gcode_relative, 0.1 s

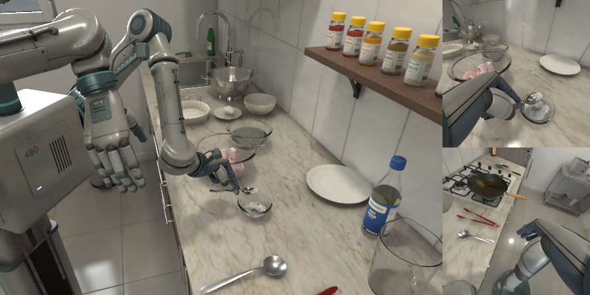R 415 -45 1228, 14 36 -92, 42 -87 -27, 93, tips 15 -10 122, 21 103 119, 4 105 123, -13 105 119, -28 101 98. L 524 212 990, 59 1 -81, 9 -99 5, 0, tips 16 -42 123, 17 -57 121, 7 -34 71, -8 -29 64, -17 -31 57. Camera 713 -445 1545, -28 80 -52, 94 33 0

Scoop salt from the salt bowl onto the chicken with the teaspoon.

T2 G91 G1 X-4.0 Y5.1 Z3.8 A-0.3 B1.0 C0.5 S0.0
